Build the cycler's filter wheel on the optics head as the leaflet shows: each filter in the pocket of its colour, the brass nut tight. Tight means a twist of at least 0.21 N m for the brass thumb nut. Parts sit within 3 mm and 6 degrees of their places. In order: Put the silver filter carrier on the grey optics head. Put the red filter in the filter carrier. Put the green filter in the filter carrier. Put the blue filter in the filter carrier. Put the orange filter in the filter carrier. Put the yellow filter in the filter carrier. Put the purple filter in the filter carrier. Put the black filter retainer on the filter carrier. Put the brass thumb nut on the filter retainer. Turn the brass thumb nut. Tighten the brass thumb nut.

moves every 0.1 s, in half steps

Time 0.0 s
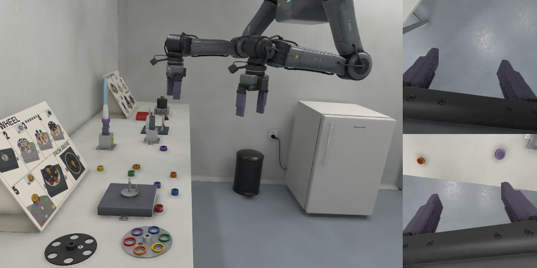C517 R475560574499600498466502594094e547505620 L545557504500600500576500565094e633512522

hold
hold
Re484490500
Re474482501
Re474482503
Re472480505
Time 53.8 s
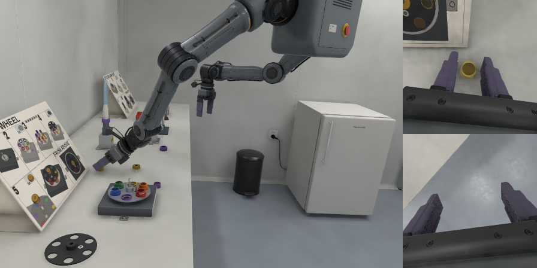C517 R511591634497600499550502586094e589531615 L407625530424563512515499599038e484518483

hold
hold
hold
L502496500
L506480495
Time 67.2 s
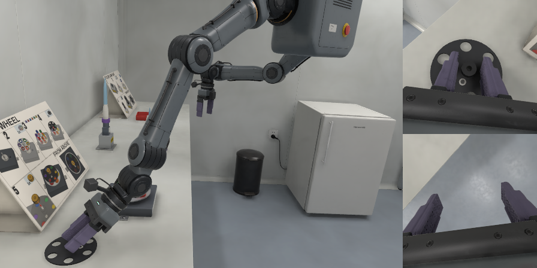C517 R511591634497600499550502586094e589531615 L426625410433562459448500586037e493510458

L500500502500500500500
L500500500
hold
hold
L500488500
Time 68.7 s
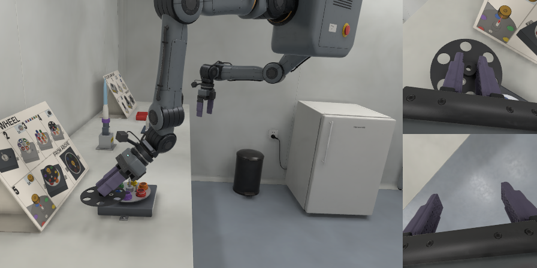C517 R511591634497600499550502586094e589531615 L438603442430563467458500591023e484479453

L535482597500510502500
L535486595500508502500
L534492591500506500500
L528502573500506500500
L517516544
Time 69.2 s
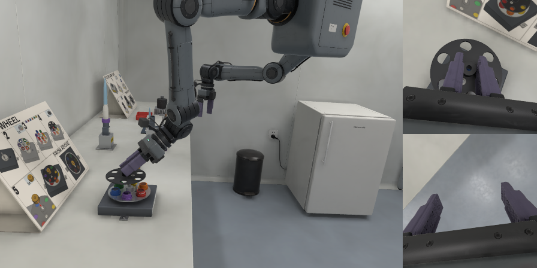C517 R511591634497600499550502586094e589530615 L447600467427563472465501594023e484481454

L508520521
L503510508
hold
hold
hold
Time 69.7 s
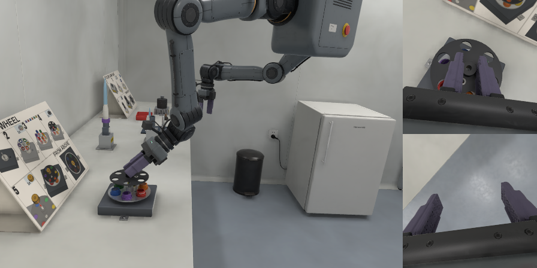C517 R511591634497600499550502586094e589531615 L449602470427563473465500594023e484485454

L500504498
L500506498
L502508498
L502510500
L500512500
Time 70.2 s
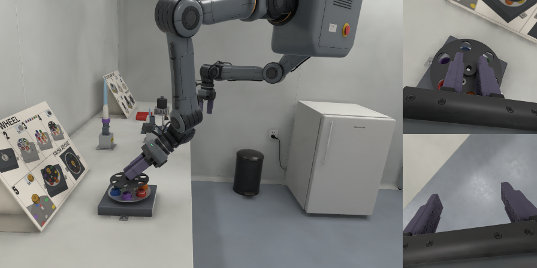C517 R511591634497600499550502586094e589531615 L449605469427563473465500594023e485487455

L500512500
L500514500
L500514500
L500508500
L500506500
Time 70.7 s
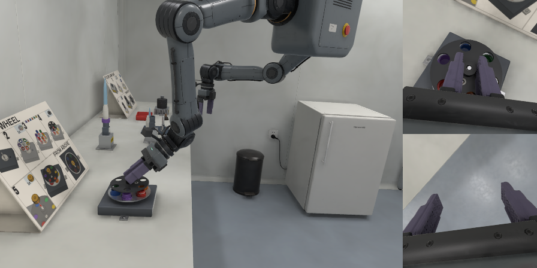C517 R511591634497600499550502586094e589531615 L449608469427563473465500594023e485490455

hold
hold
L500504500
L500510500
L500512500
L500510500
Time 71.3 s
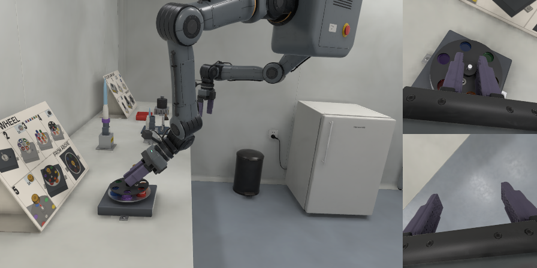C517 R511591634497600499550502586094e589531615 L449610469427563473465500594023e486492455

L500506500
hold
hold
L500502500500500500515
L500502500500500500507
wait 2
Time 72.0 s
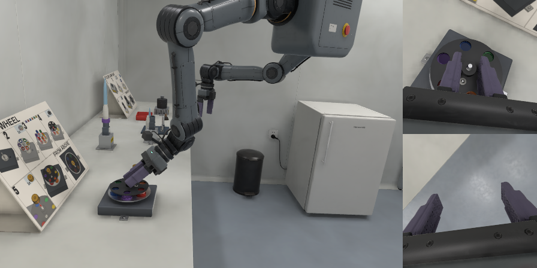C517 R511591634497600499550502586094e589531615 L449610469427562473465500594030e486493456

hold
hold
L500488500500502498500
L500466502502502496500
L496450515505504491513
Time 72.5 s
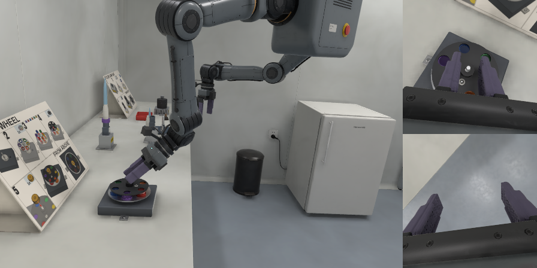C517 R511591634497600499550502586094e589531615 L449606470428564474466500594030e485489455

L493444541506510481500
L492460567507514475500
L492488585509514471500
L494514591508514467500
L494524587506514467500
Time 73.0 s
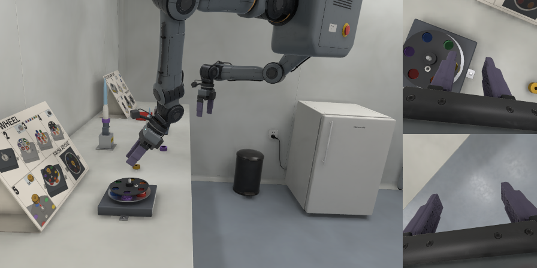C517 R511591634497600499550502586094e589531615 L446601490444582488479500598043e482475455

L494528585506514467500
L493530583506514467500
L493530581504516467500
L493530583502516468500
L494530585502514468500
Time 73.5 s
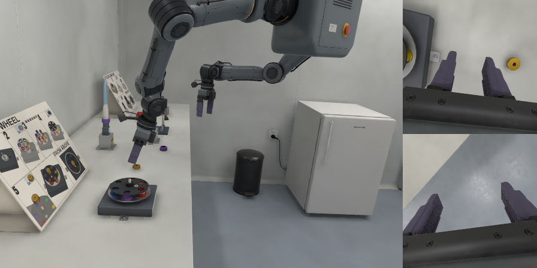C517 R511591634497600499550502586094e589531615 L444609514471596498493500600043e480487461

L494532589502514468500e483564562
L492536589501514470500
L492538589499514472500
L498538575499512476500
L500536552500508482500
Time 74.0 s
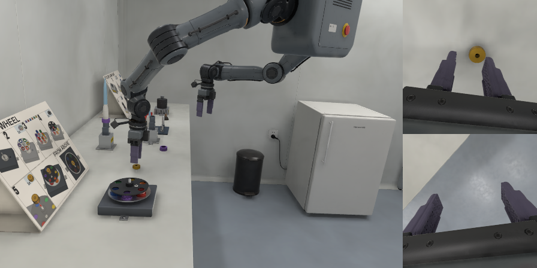C517 R511591634497600499550502586094e589531615 L443620536497600501506499600043e476505482

L499528526499504490500
L499514508
hold
hold
hold
hold
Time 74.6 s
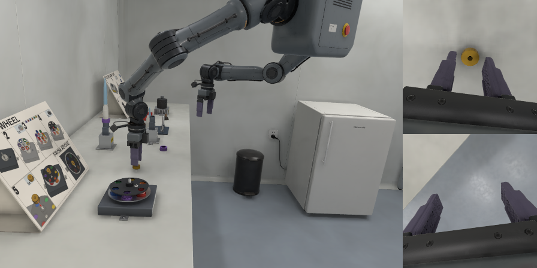C517 R511591634497600499550502586094e589531615 L443622538500600500507500600043e476509489

L498512500
L498526500
L500528502
L500524502
L500514500
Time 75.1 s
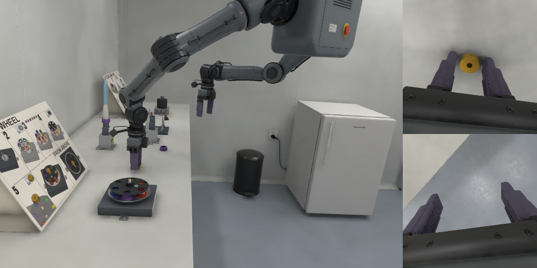C517 R511591634497600499550502586094e589531615 L442628538500600500507500600043e477512492

L500504500
hold
L500500500500500500460
L500500500500500500460
L500500500500500500460
hold
L500500500500500500463
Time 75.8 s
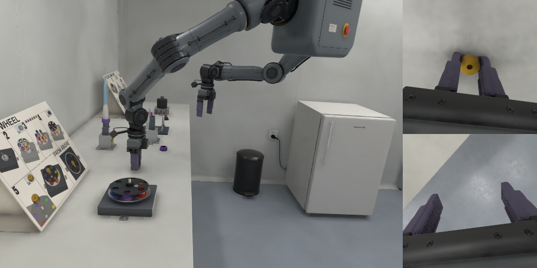C517 R511591634497600499550502586094e589531615 L443628538500600500507500600031e477512492

hold
L500496500
L501480494500496500500
L500464484500490500500
L501458460500480500500
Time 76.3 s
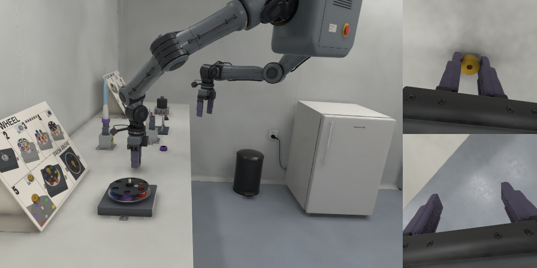C517 R511591634497600499550502586094e589531615 L443624537500600500503500600029e476510488

L505458437500472500500
L508464425500468500500
L508472427500466500500
L506476431500466498500
L508478431500466498500
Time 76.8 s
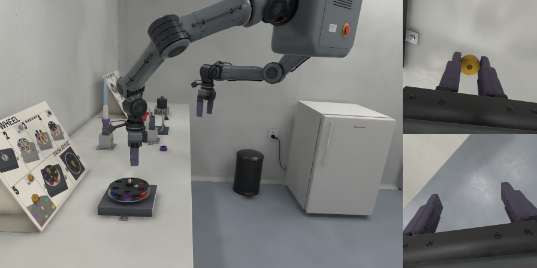C517 R511591634497600499550502586094e589531615 L445615518500600500473500596029e478498471

L506478433500466500500
L508480433500466500500
L509480435502466500500
L507480435500466500500
L506480433500468500500
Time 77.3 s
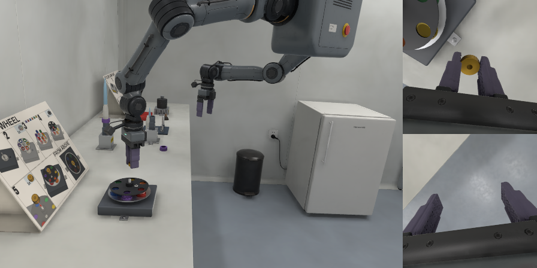C517 R511591634497600499550502586094e589531615 L447609499500600500443500582029e480485460

L508480433500468500500
L510478428500466500500
L510478424500466498500
L509480422502468500500
L510486424500470500500
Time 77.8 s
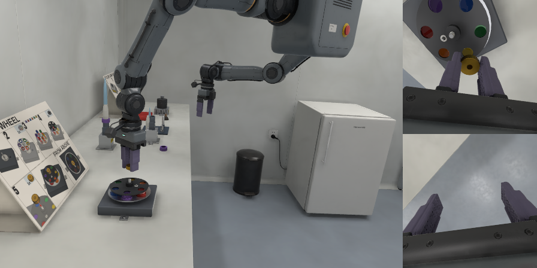C517 R511591634497600499550502586094e589531615 L449604479500600500420500560029e481470455

L510502443500478500500
L506516465500480500500
L502514486500460500500
L500504496500436500500
L498500500500426500500
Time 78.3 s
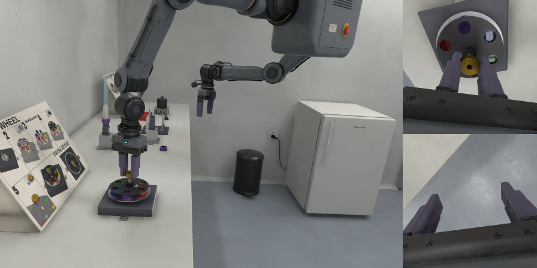C517 R511591634497600499550502586094e589531615 L451605470500600500404500526029e482469455

L500500500500428500500
L500500500500456500500
L500500502500486500500
hold
hold
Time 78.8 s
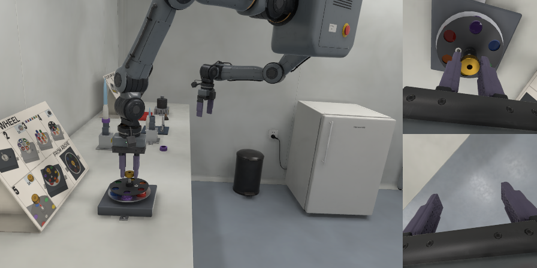C517 R511591634497600499550502586094e589531615 L451606470500600500400500492029e482469455

L500502500
L500506500
L502510500
L502512500
L500512498
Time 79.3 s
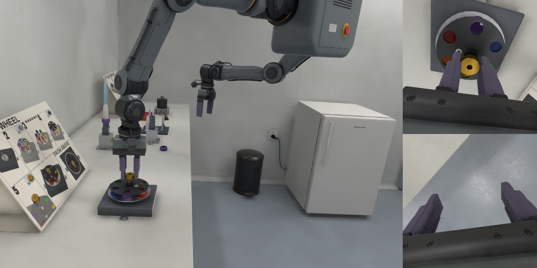C517 R511591634497600499550502586094e589531615 L451607470500600500400500492029e482470455

L500514498
hold
L500502502
hold
hold
L500502502500542500500
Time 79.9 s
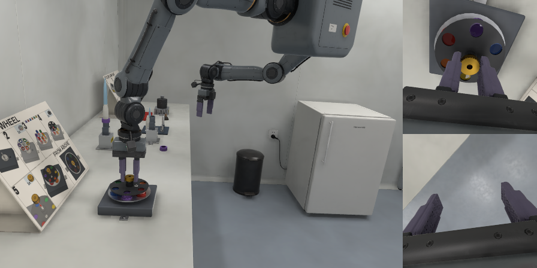C517 R511591634497600499550502586094e589531615 L451609470500600500400500497029e482472455

L500502502500586500500
L500502502500600500500
L502502502500600500500
L502502502500602500500
L502502502500602500500
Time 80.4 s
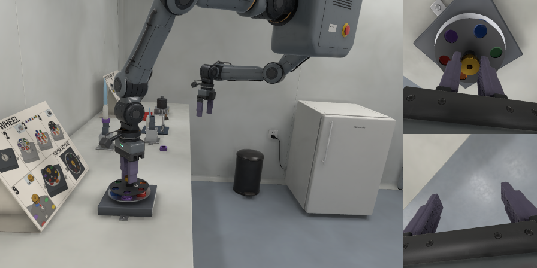C517 R511591634497600499550502586094e589531615 L451609470500600500440500580029e482472455

L504502500500600500500
L504502500500600500500
L504502500500602500500
L504500498500602500500
L504500498500602500500
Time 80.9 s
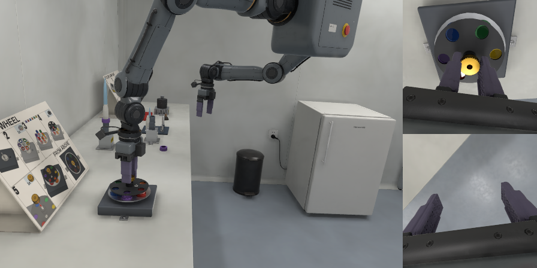C517 R511591634497600499550502586094e589531615 L451609470499600500532500595029e482472455

L504500496500602498500
L504500496498600498500
L502500496498600500500
L501500494500602500500
L501500494500602500500
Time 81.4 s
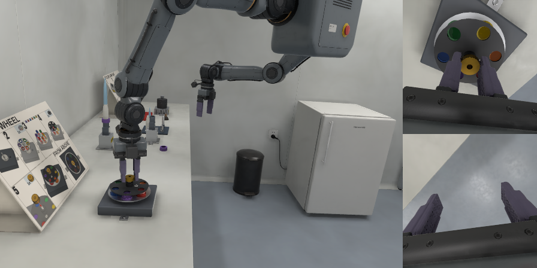C517 R511591634497600499550502586094e589531615 L451609470500600501593500536029e482472455

L499500494498600500500
L500500496498600500500
L500500496498602500500
L500500496498594500500
L498498496498558500500
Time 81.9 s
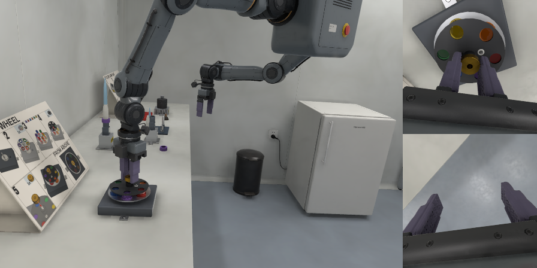C517 R511591634497600499550502586094e589531615 L451609470500600501581500441029e482472455

hold
hold
hold
L498500496500500500514
L498500496498500500511
hold
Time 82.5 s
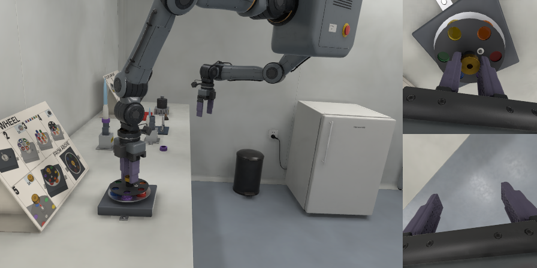C517 R511591634497600499550502586094e589531615 L451609470500600500579500438035e482472455

hold
L500500502500474500500
L500500502500430500500
L500500500500402500500
L500500500500392502500
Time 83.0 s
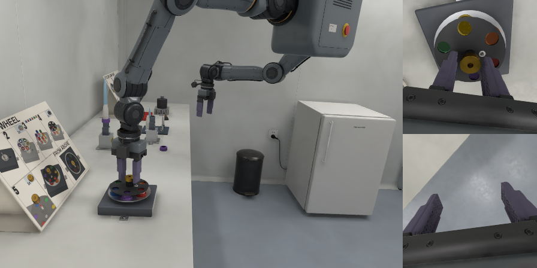C517 R511591634497600499550502586094e589531615 L451609470500600500598499479040e482472455

L500500500500390502500
L502500500500392500500
L500500500500392500500
L500500502500392500500
L500500502500392500500
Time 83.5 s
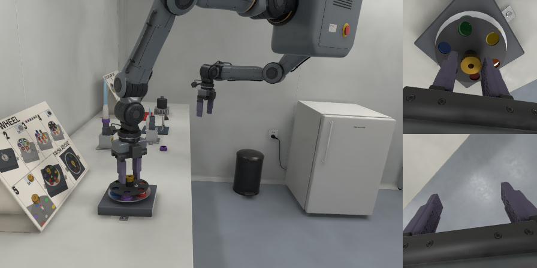C517 R511591634497600499550502586094e589531615 L451609470500600500567500574040e482472455

L500500500500390500500
L500500500500392500500
L500500500500392500500
L500500500500390500500
L500500500500392500500
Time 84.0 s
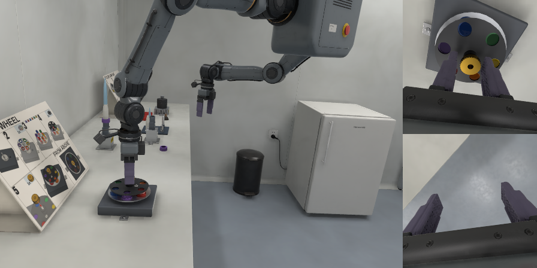C517 R511591634497600499550502586094e589531615 L451609470500600500469500595040e482472455

L500498500500392500500
L500498500500390500500
L502500500500392500500
L502502502500392500500
L500500502500392500500
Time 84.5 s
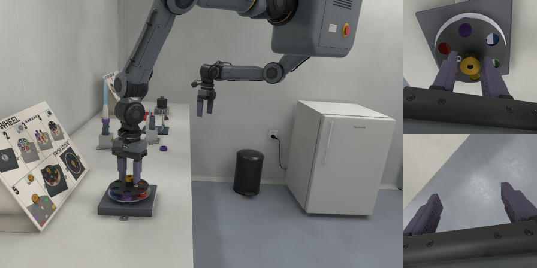C517 R511591634497600499550502586094e589531615 L451609470500600500402500522040e482472455

L500500500500392500500
L500500500500390500500
L500500500500390500500
L502500500500392500500
L502500500500392500500
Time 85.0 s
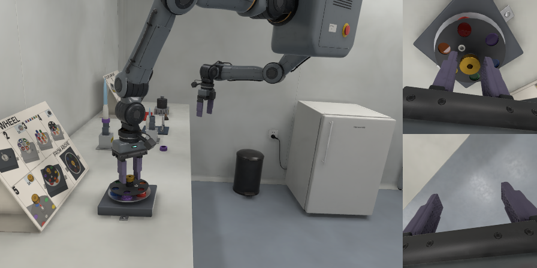C517 R511591634497600499550502586094e589531615 L451609470500600500432500426040e482472455

L500500500500392500500
L500500500500392500500
L500500500500390500500
L500500500502390500500
L500500500502416500500
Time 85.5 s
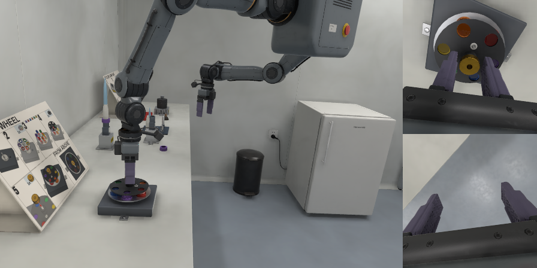C517 R511591634497600499550502586094e589531615 L451609470500600500530500405040e482472455

L500500500500462500500
hold
L500500502500500500500
L500500500500500500461
hold
L500500500
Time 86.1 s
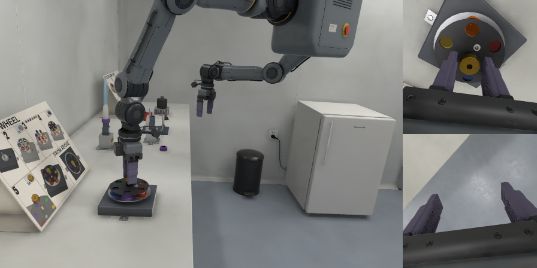C517 R511591634497600499550502586094e589531615 L451609470500600500546500411040e482472455

hold
hold
hold
L500500500500524500500
L500500500500568500500
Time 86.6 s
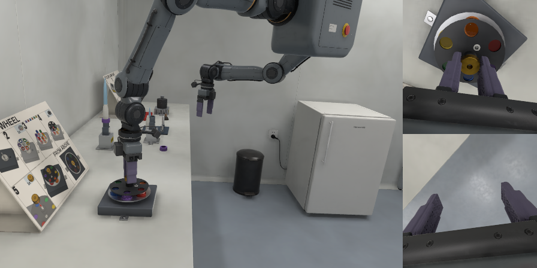C517 R511591634497600499550502586094e589531615 L451609470500600500539500408029e482472455

L500500500500600500500
L500500500500608500500
L500500500500608500500
L500500500500608500500
L500500500500610500500
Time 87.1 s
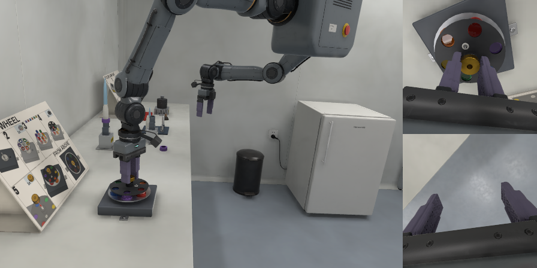C517 R511591634497600499550502586094e589531615 L451609470500600500443500417029e482472455

L500500502500610500500
L500500502500608500500
L500500502500608500500
L502500502500610500500
L502500502500610500500
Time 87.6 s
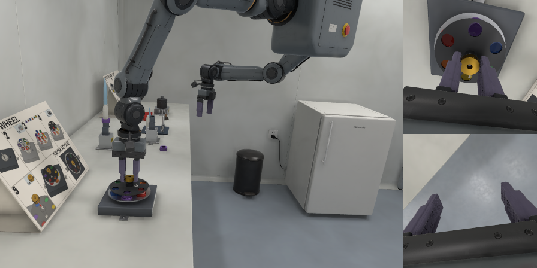C517 R511591634497600499550502586094e589531615 L451609470500600500400500508029e482472455

L502500502500608500500
L502500502500608500500
L502500502500610500500
L504500502500610500500
L504500502500608500500
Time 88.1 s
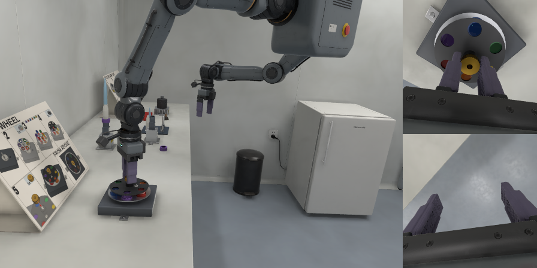C517 R511591634497600499550502586094e589531615 L451609470500600500457500590029e482472455

L504500502500608500500
L504500502500610500500
L502500500500610498500
L502500500500608498500
L502500500500608500500
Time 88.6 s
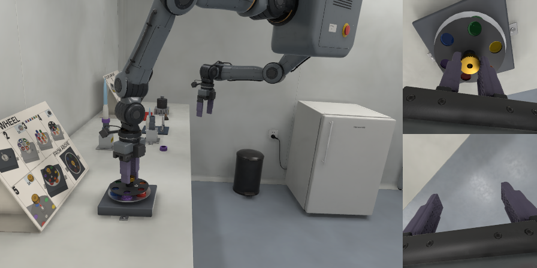C517 R511591634497600499550502586094e589531615 L451609470500600500556500583029e482472455

L502500500500610500500
L502500502500608500500
L502500502500608500500
L502500502500610500500
L502500502500608500500
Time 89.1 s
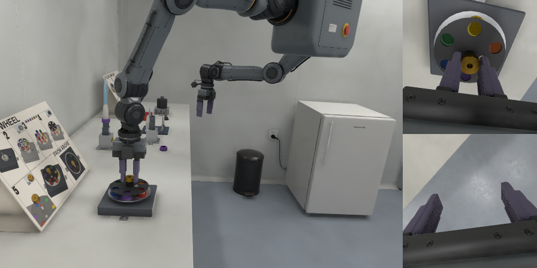C517 R511591634497600499550502586094e589531615 L451609470500600500600500493029e481472455

L502500500500608500500
L502500502500584500500
L502500502500540500500
hold
hold
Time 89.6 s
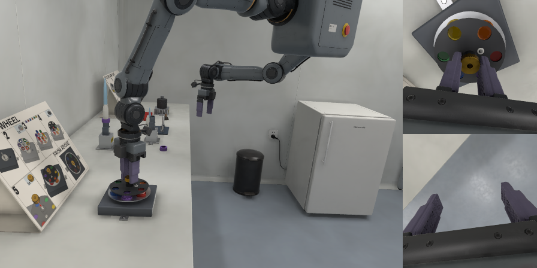C517 R511591634497600499550502586094e589531615 L451609470500600500579500438029e481472455

L502500502500500500514
L502500502500500500511
hold
hold
hold
L500500498
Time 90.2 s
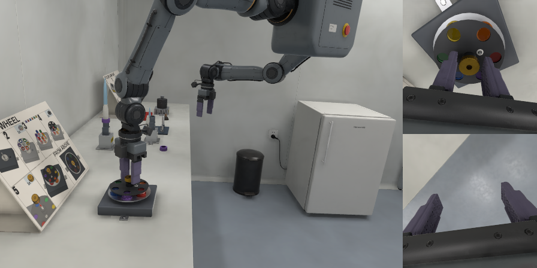C517 R511591634497600499550502586094e589531615 L451609470500600500578500438040e481472455

L500500498500490500500
L500500500500452500500
L500500500500412500500
L500500500500396500500
L498500500500392500500
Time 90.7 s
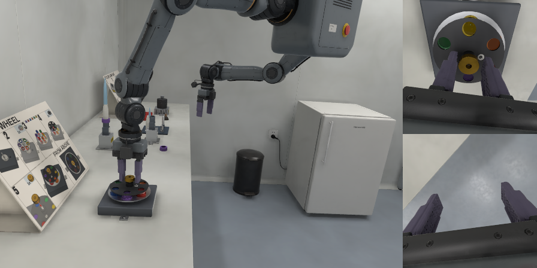C517 R511591634497600499550502586094e589531615 L451609470500600500600500500040e481472455

L500500500500390500500
L500500500500392500500
L500500500500392500500
L500500500500390500500
L500500500500392500500
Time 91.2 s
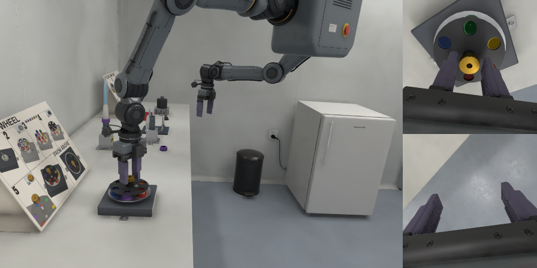C517 R511591634497600499550502586094e589531615 L451609470500600500550500587040e481472455

L500500500500392500500
L500500500500392500500
L500500500500390500500
L500500500500390500500
L500500500500392500500
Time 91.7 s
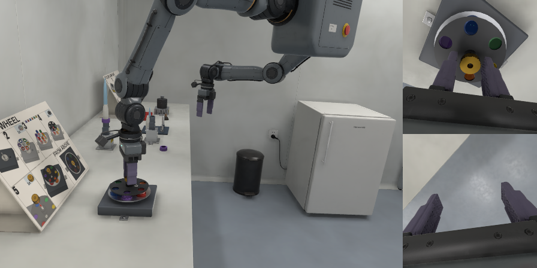C517 R511591634497600499550502586094e589531615 L451609470500600500450500587040e482472455

L500500500500392500500
L500500500500392500500
L500500500500392500500
L500500500500390500500
L500500500500392500500
